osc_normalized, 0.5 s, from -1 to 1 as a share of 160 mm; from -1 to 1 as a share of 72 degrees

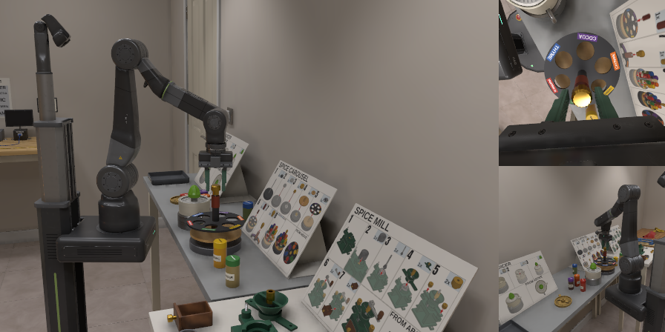R 411 -107 211, 0 0 -100, 100 1 0, 41. Camera 474 -1651 641, 3 97 -22, 100 -3 2

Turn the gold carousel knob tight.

[0.000, -0.004, -0.004, 0.001, 0.001, 0.048, 0.98]
